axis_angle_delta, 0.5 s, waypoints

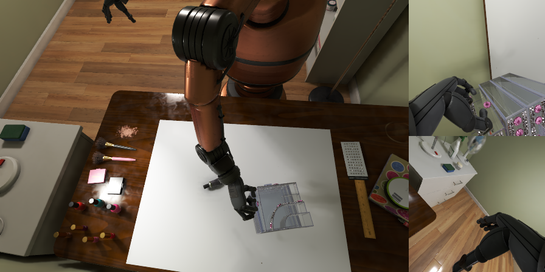R 545 98 304, 0 0 -100, 100 0 0, 81, tips 13 -10 103, 18 89 104, 3 90 105, -11 90 102. L 5 684 141, -79 4 -62, -2 -100 -4, 22, tips 14 -15 91, 13 -63 92, 5 -37 62, -8 -34 55. Camera 81 797 817, 14 -43 -89, -99 -14 -9

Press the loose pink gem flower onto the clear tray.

left position: 0.4 0.0 1.0; rotation: 0.02 -0.26 -0.97 22.0; gripper: 1.7; thumb: 0.0 -0.3 -0.1; index: 0.1 0.3 -0.1; middle: 0.0 0.0 -0.1; ring: 0.0 0.0 -0.1
